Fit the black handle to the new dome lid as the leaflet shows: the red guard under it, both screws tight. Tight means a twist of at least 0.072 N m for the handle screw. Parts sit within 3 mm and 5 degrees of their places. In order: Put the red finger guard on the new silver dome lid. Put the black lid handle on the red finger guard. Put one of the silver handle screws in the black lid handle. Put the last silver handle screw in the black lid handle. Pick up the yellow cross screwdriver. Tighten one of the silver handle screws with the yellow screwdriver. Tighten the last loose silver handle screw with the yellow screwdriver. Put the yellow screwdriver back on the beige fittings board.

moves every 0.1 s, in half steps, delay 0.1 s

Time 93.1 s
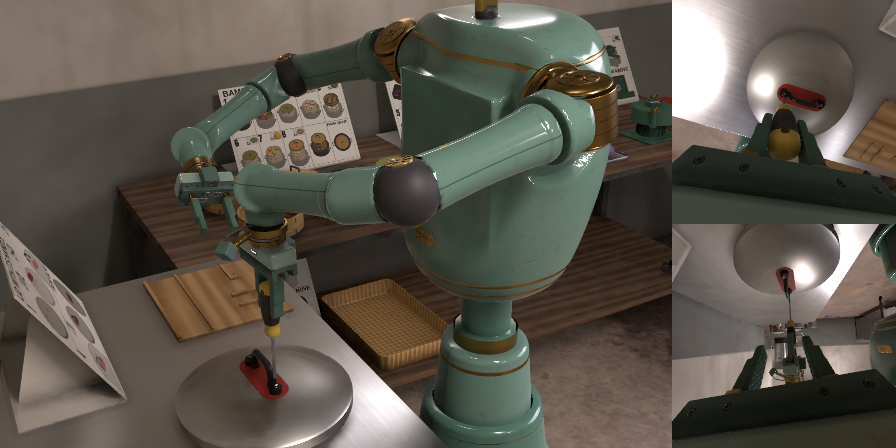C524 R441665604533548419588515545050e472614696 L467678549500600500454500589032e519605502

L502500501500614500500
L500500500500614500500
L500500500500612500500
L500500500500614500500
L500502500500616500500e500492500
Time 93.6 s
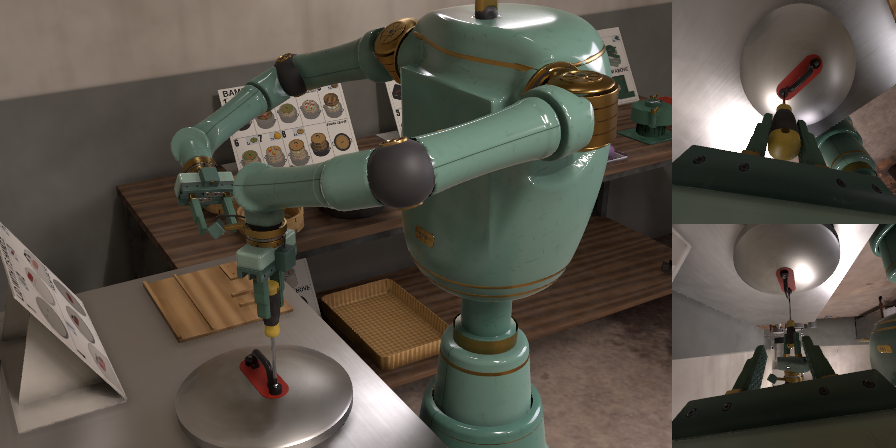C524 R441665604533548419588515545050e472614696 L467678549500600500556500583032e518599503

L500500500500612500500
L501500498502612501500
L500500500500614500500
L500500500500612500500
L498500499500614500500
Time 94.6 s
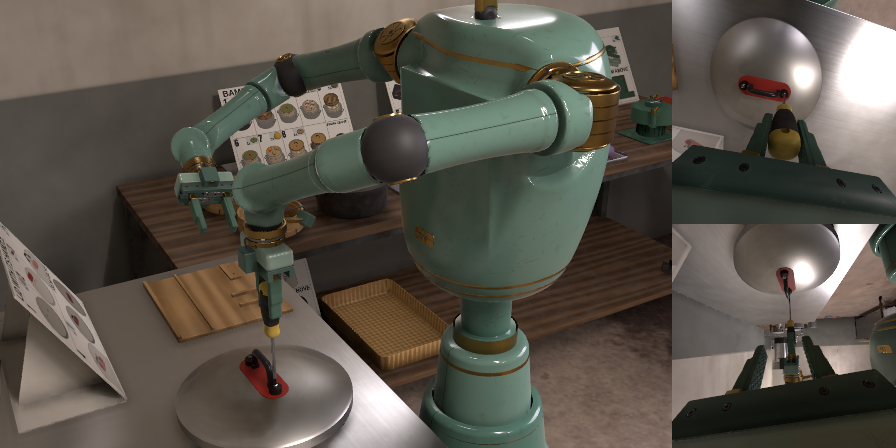C524 R441665604533548419588515545050e472614696 L466678549500600500538500407032e516592505

L500500500502534501500
hold
hold
hold
L499498502500492500500
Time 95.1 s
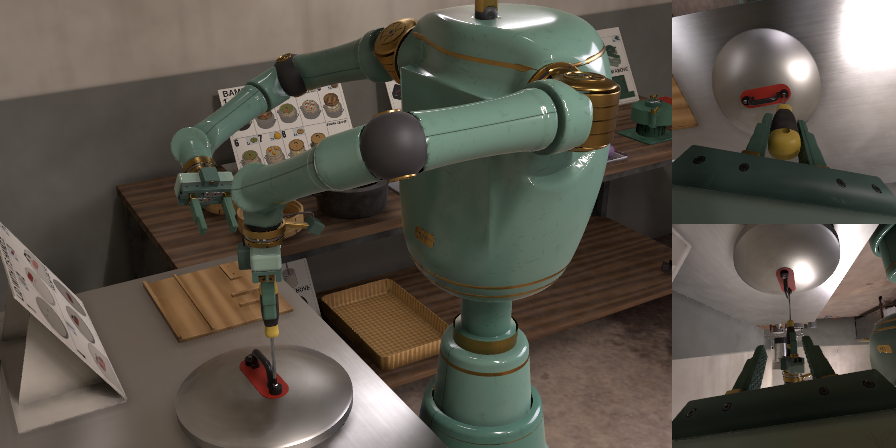C524 R441665604533548419588515545050e472614696 L466678549500600500509500400032e516591506

L499494502500480500500
L502494501502452501500
L502496501502422501500
L503498497502402501500
L502498499502392501500
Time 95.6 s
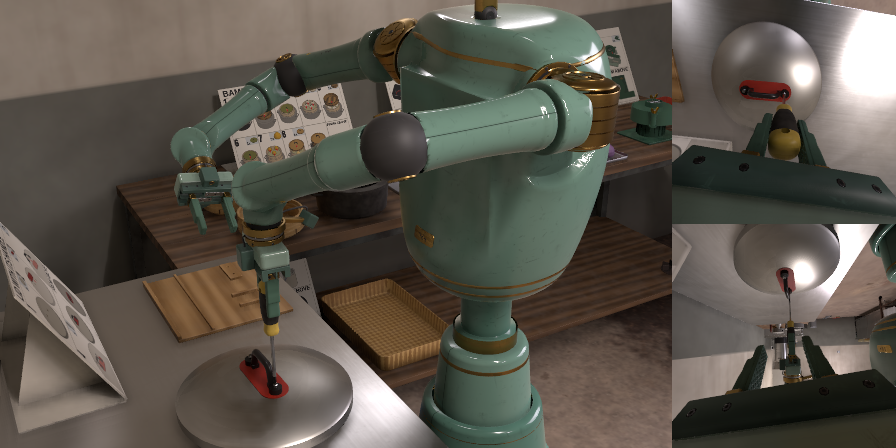C524 R440665604533548419588515545050e472614696 L466677549500600500544500410032e516592506

L500500500501388498500
L500500500501388498500
L503498503500388500500e504520493
L502498501500388500500
L502500499502386501500
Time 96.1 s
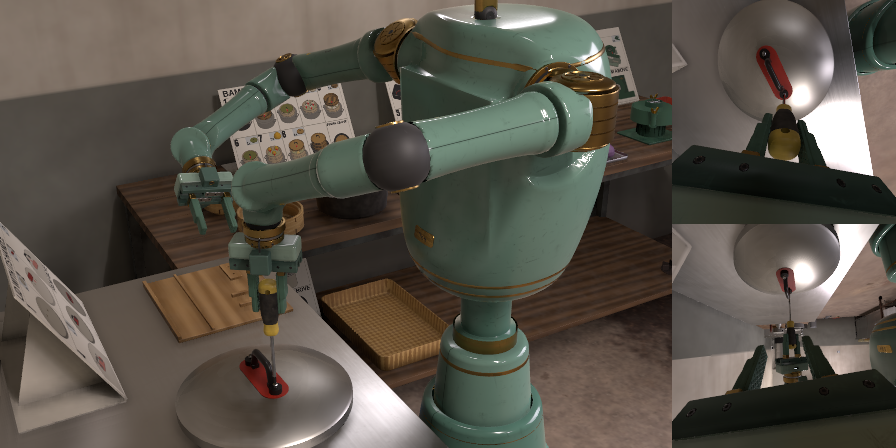C524 R440665604533548419588515545050e472614696 L466677549500600500600500494032e517595504

L502498499502386501500
L504500501500386500500
L500500500501388498500
L499498502501388498500
L501498502500386500500
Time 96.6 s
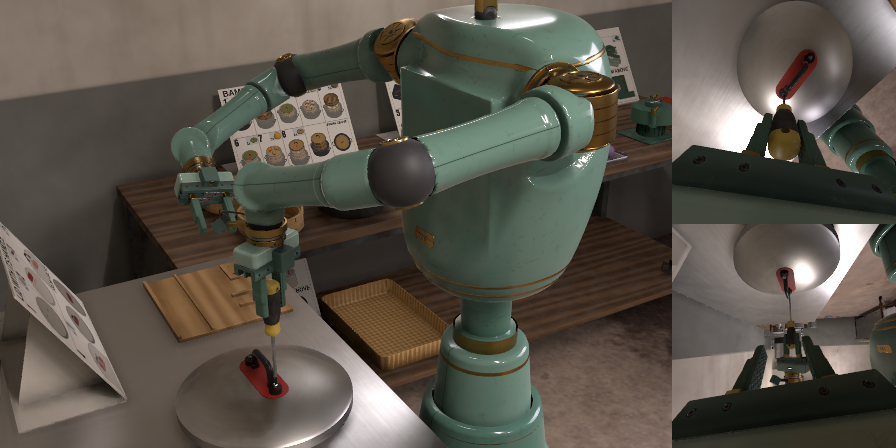C524 R440665604533548419588515545050e472614696 L467677549500600500561500579032e518600502

L502498501500386500500
L501500502500386500500
L501500502500388500500
L502500501502388501500
L499498498502388499500
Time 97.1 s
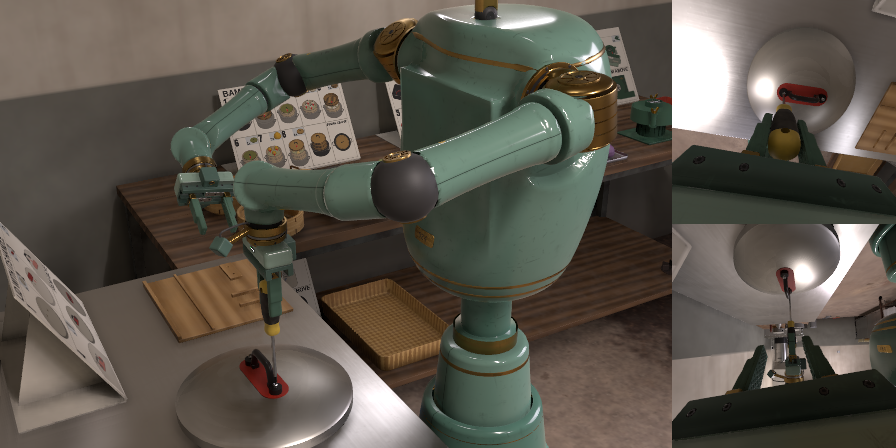C524 R440665604533548419588515545050e472614696 L467677550500600500449500586032e519605502

L498500501501388498500
L501500502500388500500
L501500502500392500500e508532500
L502500499502418501500
L500502500500450500500
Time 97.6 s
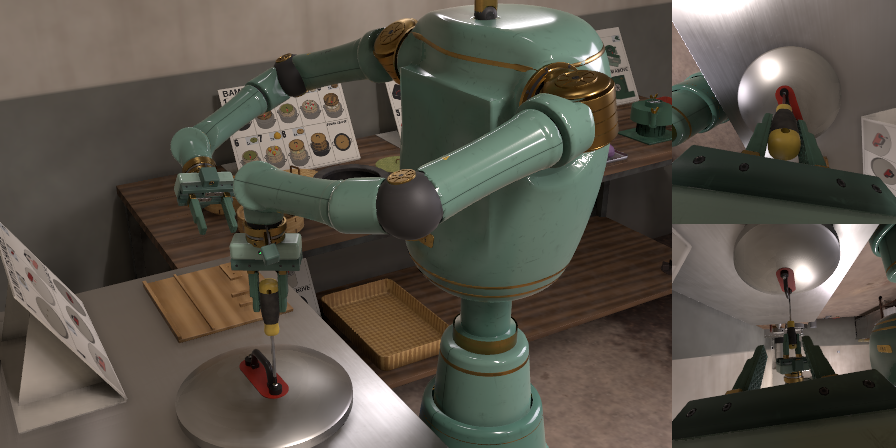C524 R440666604533548419588515545050e472614696 L466677550500600500400500497032e520612502

L502504501500486500500
L501504502500518500500
L501502502500544500500
L499502502501564498500
L501502498502586499500
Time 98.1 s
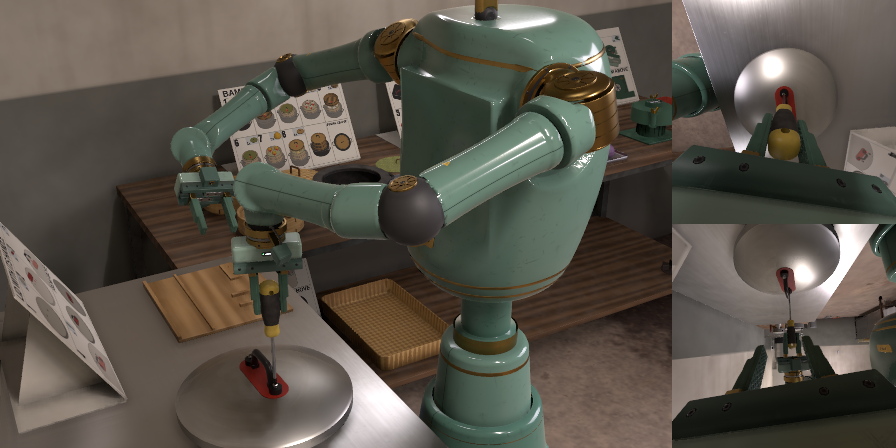C524 R441665604533548419588515545050e472614696 L466678550499600499400499492032e521613502

L502502499502604501500
L504502501499612502500
L503502503498614501500
L500502500500614500500
L502502501500614500500
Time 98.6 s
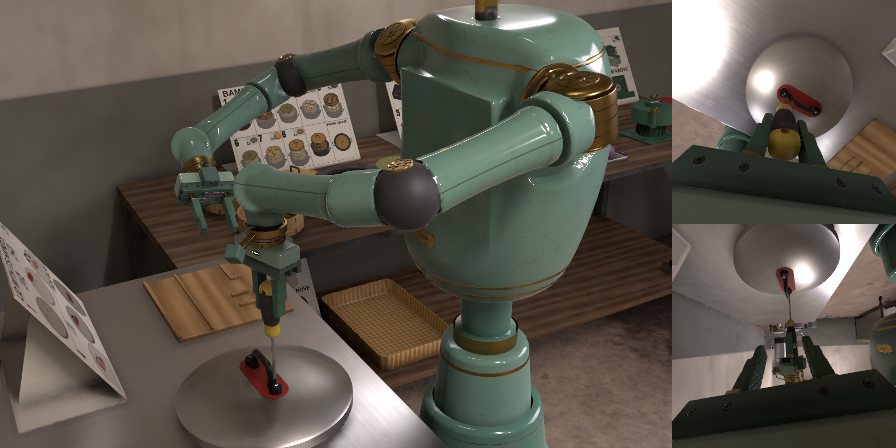C524 R441665604533548419588515545050e472614696 L467678549500600500436500577032e519606502

L504502501499612502500
L500502500500612500500
L500502500500612500500
L500502500500614500500
L500502500500614500500
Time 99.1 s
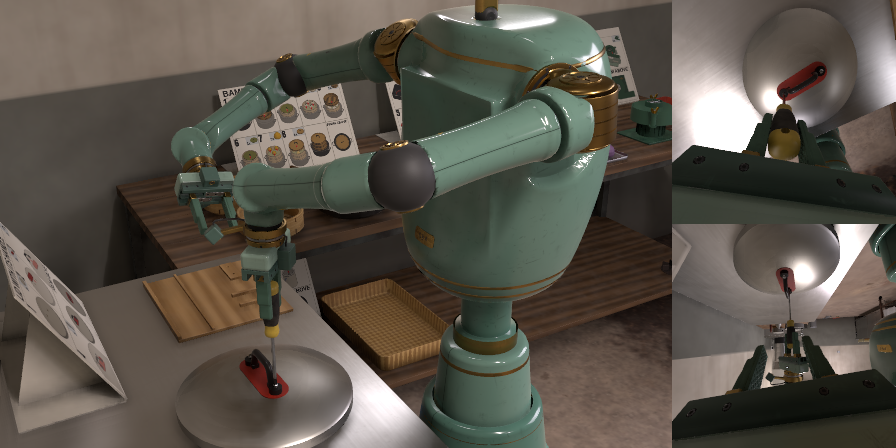C524 R441665604533548419588515545050e472614696 L467678549500600500538500593032e518600503

L499502502500614500500
L499502502500614500500
L501502498502614501500
L500502500502612501500
L499502502500612500500
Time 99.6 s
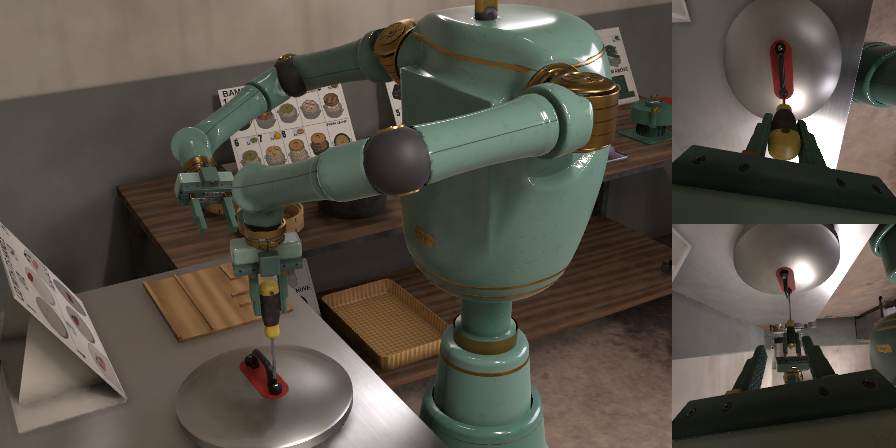C524 R441665604533548419588515545050e472614696 L466678549500600500600500510032e517595504

L501502502499614502500
L501502502499612502500
L499502502500612500500
L499502502500610500500
L500502500502588501500
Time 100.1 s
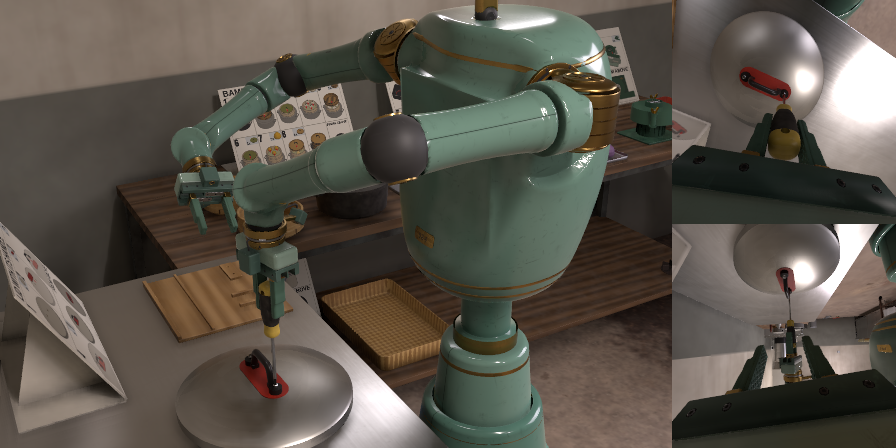C524 R441665604533548419588515545050e472614696 L466678549500600499556500417032e516592506

L500502500502562501500
L501502504500534500500
L501502504
hold
hold
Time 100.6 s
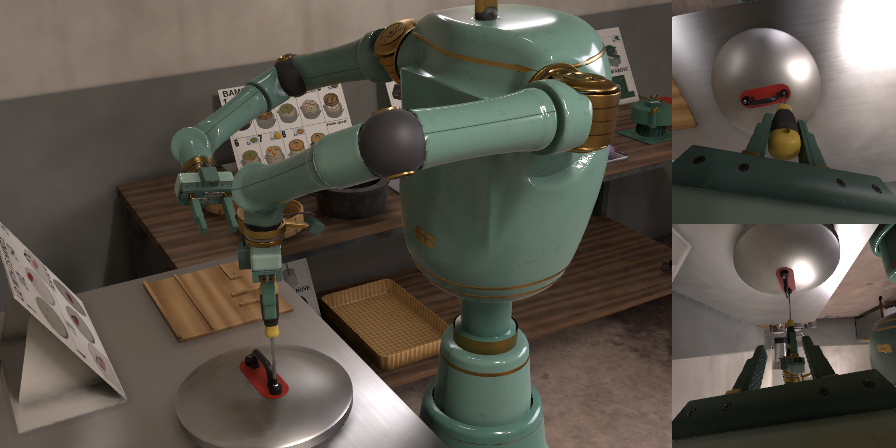C524 R441665604533548419588515545050e472614696 L466678549500600499509499400032e515590507

L502498501502492501500
L502494501502478501500
L500494500502450499500
L500496500502422499500
L502498499502404501500e505516489
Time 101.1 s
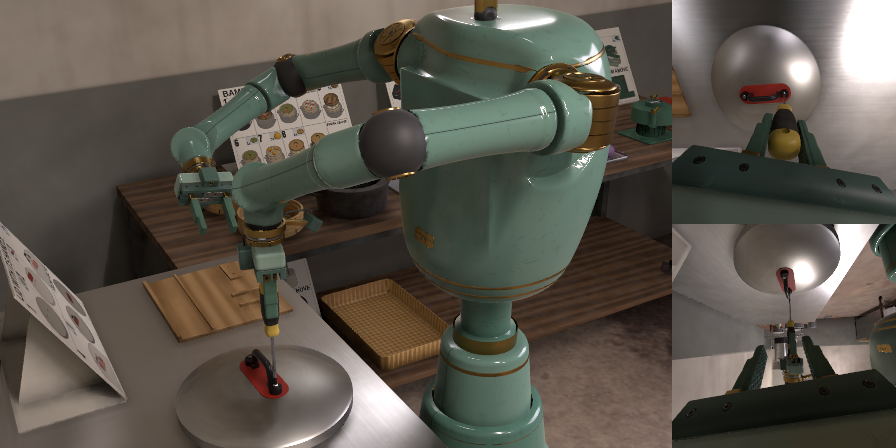C524 R440665604533548419588515545050e472614696 L466677549500600500528500404032e515591506

L502498501500392500500
L502498501500386500500
L504500499502386501500
L502498499502388501500
L500498500501388498500
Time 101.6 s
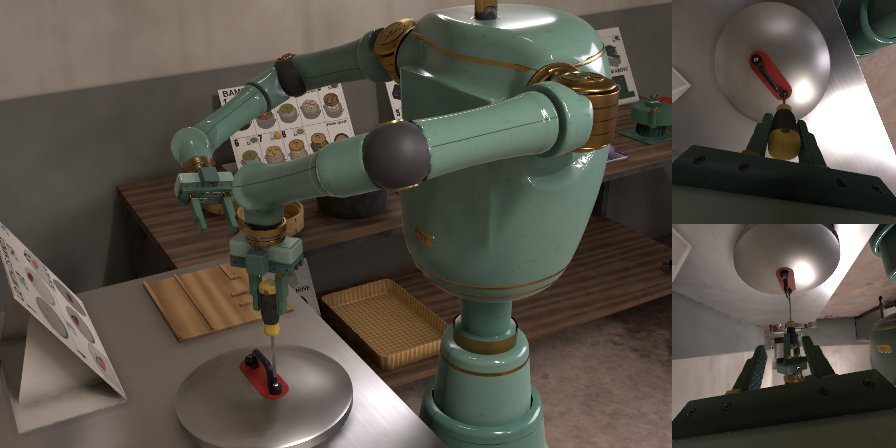C524 R440665604533548419588515545050e472614696 L467677549500600500596500473032e517594504

L500500500501388498500
L501500502500388500500
L501498502500388500500
L502498501500386500500
L502500499502386501500
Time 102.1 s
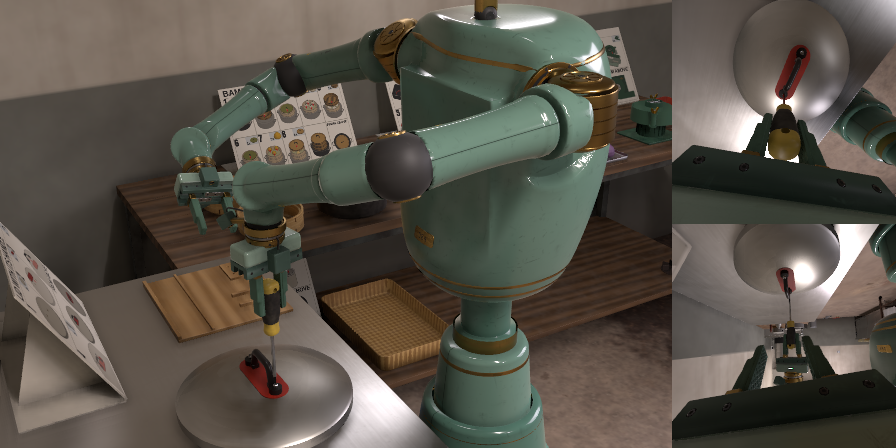C524 R440665604533548419588515545050e472614696 L467677549500600500569500572032e517598503

L504500499502388501500
L501498502500388500500
L499498502501388498500e501526502
L499500502501386498500
L500500500500386500500
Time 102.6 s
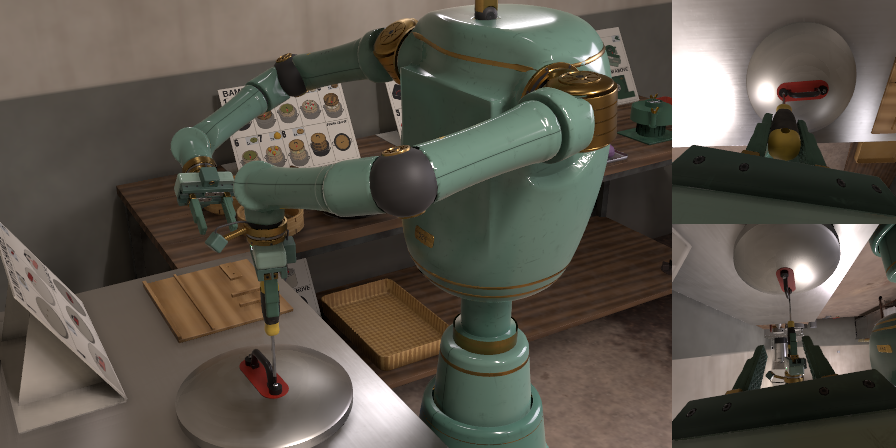C524 R440665604533548419588515545050e472614696 L467677550500600500469500595032e519603502

L499500502500386500500
L502500499502386501500
L501498498502388501500
L498498499501394498500
L500502500501418498500
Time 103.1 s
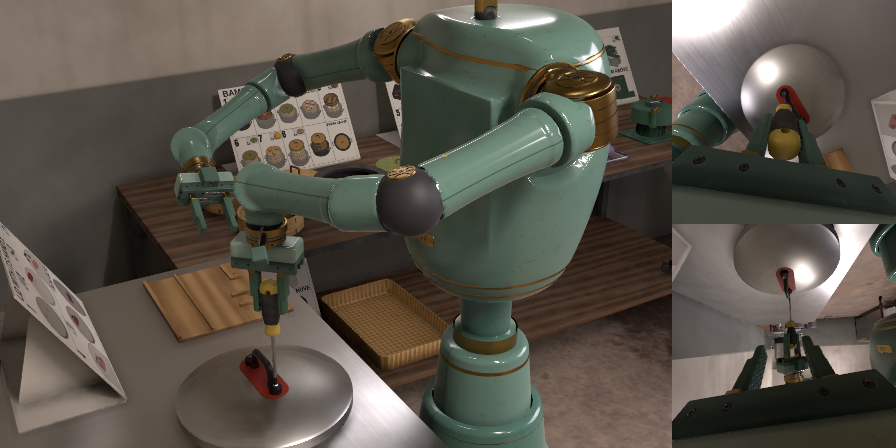C524 R440665604533548419588515545050e472614696 L467677549499600500404499528032e520610501

L501504502500450500500
L500502500500486500500
L502502501500516500500
L502504501500542500500
L502502501500564500500
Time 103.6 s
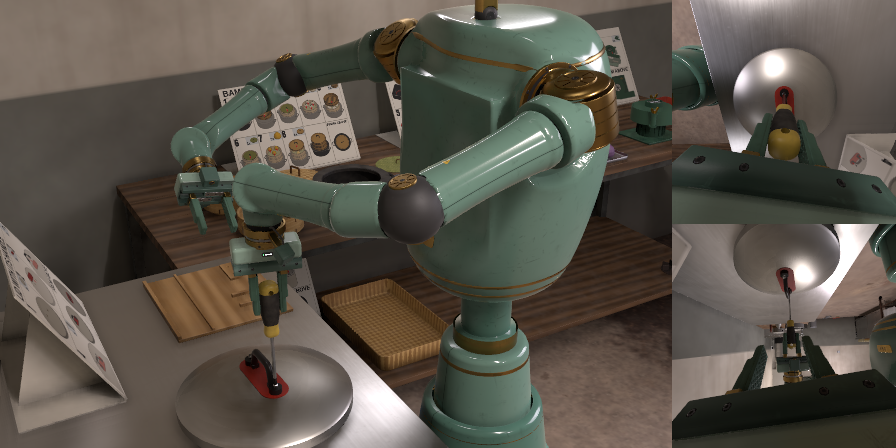C524 R441665604533548419588515545050e472614696 L466678549500600500402500482032e521612502

L502502501500588500500
L502502501500604500500
L504502501499612502500
L504502501499614502500
L501502502498614499500
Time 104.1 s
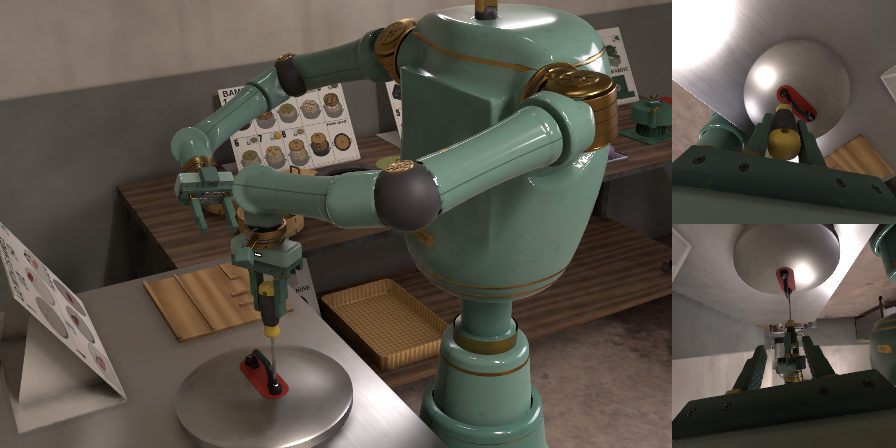C524 R441665604533548419588515545050e472614696 L467678549500600500421500561032e519607502

L499502502498614499500
L500502500500614500500
L502502501500614500500
L500502500500614500500
L500502500500614500500
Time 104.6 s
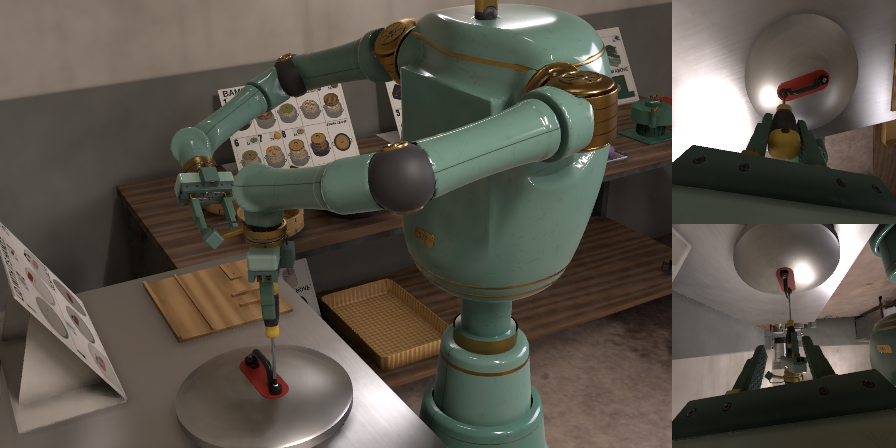C524 R441665604533548419588515545050e472614696 L467678549500600500517500599032e518601503

L500502500500612500500
L502502499501614502500
L501502498502614501500
L500502500500614500500
L498502501500612500500
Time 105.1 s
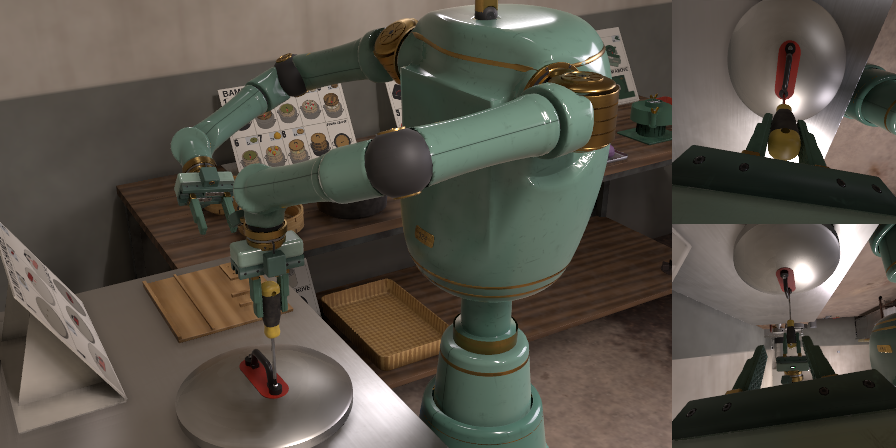C524 R441665604533548419588515545050e472614696 L467678549500600500595500531032e517596504

L501502502499612502500
L501502502499612502500
L499502502500614500500
L499502502500614500500
L499502502500610500500
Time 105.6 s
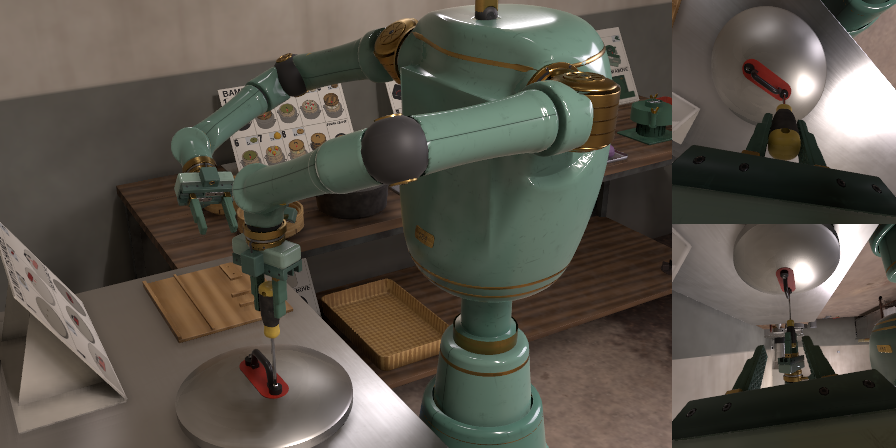C524 R441665604533548419588515545050e472614696 L466678549500600500579500439032e516592506

L499502504500588500500
L499502504500560500500
L500502500502532501500
hold
hold
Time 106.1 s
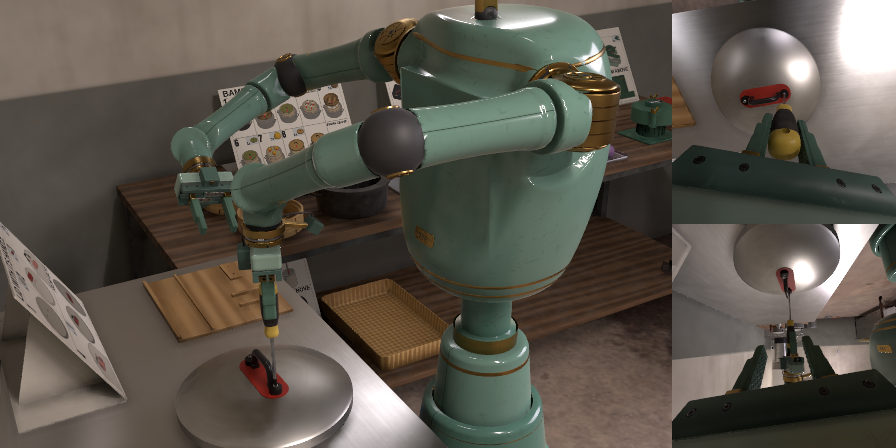C524 R441665604533548419588515545050e472614696 L466678549500600499510499400032e515590507

hold
L499498502500492500500
L499494502500480500500
L502494501502452501500e505506491
L502496501502422501500
